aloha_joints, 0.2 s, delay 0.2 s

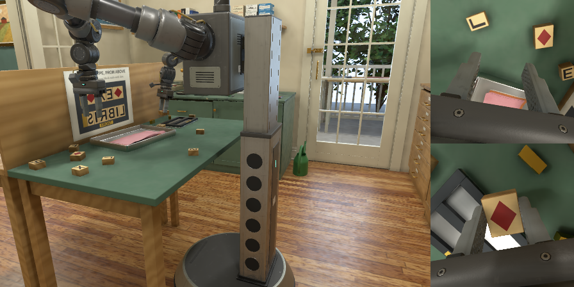R joints 99 46 -121 96 -53 6 78, 550 -334 79, 10 19 -98, 88 -48 0, 39. L joints 120 46 -125 126 -68 8 76, 430 320 184, 0 0 -100, 100 1 0, 51. Torso joints 743. Base. Camera -405 1155 384, 38 -88 -28, -92 -39 -1
[2.086, 0.801, -2.188, 2.206, -1.181, 0.145, 1.331, 0.46, 1.721, 0.811, -2.110, 1.680, -0.922, 0.100, 1.369, 0.36, 0.743, 0.000, 0.000, 0.000]

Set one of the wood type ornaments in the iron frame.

[2.097, 0.801, -2.185, 2.209, -1.186, 0.156, 1.334, 0.46, 1.783, 0.933, -2.170, 1.689, -0.956, 0.199, 0.973, 0.33, 0.739, 0.000, 0.000, 0.000]
